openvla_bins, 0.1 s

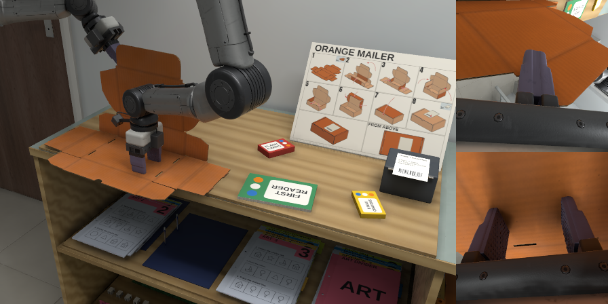R -214 27 1177, -3 88 47, 42 -42 80, 60. L -297 -260 1235, 59 80 9, 70 -45 -56, 0. Base. Camera 1404, 2 -88 -47

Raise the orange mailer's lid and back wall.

128 128 128 128 128 128 164 126 131 123 125 126 130 3 128 128 128
